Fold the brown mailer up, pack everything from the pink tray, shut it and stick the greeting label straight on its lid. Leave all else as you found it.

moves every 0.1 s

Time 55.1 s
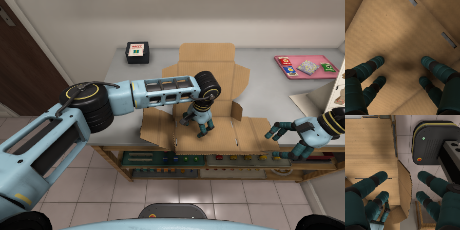C554 R580611301457590501499500400045t519470631i519531631m481530631r481469632e622531234 L521628331500600500436500577055t519536631i519465631m481465631r481536631e449564305 E501555

R490535500
R489529510500500502500 Li500497501
R490517523501500505500
R489506532501500507500
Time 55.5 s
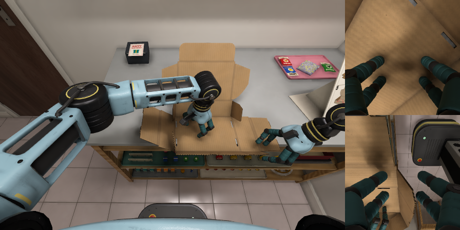C554 R578620302456590500500500400045t519470631i519531631m481530631r481469632e623538238 L520627331500600500436500577055t519535631i519465631m481465631r481536631e449564305 E501555

R488498537500500509500
R483494536500500508500 Lm500498501
R477492532
R469492525500501498500m500498501
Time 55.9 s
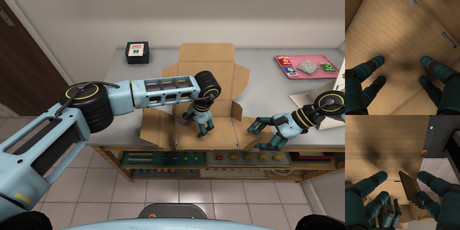C554 R572620315447585500500500400045t519470631i519531631m481532631r481469632e623551245 L520627331500600500436500577055t519535631i519465631m481465631r481536631e449564305 E501555

R463494518500501490500
R459499511500501483500
R457504505501500478500e486530533 Lt499502500
R459510498501500475500m500498500
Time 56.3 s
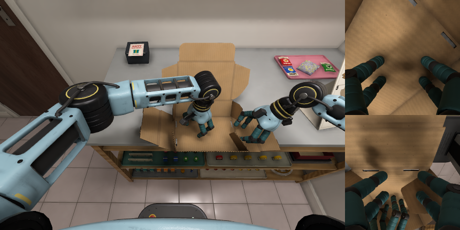C554 R560619319461592499500499400045t519470631i519531631m481530632r481469632e620562255 L520627331500600500436500577055t519535631i519465631m481465631r481536631e449564305 E501555

R463515489501500473500 Li500497501
R472514487501501477500
R484509490501501485500m500501500
R500496499501500497500m500502500 Lt500502501
